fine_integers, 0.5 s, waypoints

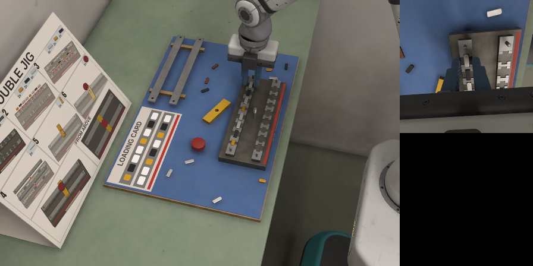R 484 -169 59, 0 0 -100, -100 -6 0, 18. Camera 269 738 991, 23 -59 -77, -94 -33 -3
48420,-16897,5888,-22867,21512,-76,1777

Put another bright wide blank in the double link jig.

54869,1481,6353,-22066,22225,-54,1777
